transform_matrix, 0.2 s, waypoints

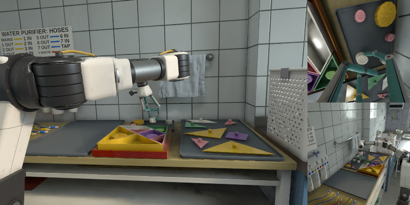R 688 -312 66, 18 -17 -97, 71 -67 24, 60, tips 0 53 155, 24 15 200, -23 16 200. Base. Camera -361 -464 324, 98 13 -15, 12 -99 -4
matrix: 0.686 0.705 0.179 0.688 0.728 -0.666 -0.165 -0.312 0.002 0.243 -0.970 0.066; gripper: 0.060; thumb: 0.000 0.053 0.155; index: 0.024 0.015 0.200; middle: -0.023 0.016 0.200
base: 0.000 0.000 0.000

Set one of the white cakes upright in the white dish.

matrix: 0.502 0.841 0.203 0.611 0.865 -0.487 -0.121 -0.251 -0.003 0.237 -0.972 0.089; gripper: 0.046; index: 0.016 0.014 0.198; middle: -0.016 0.014 0.198
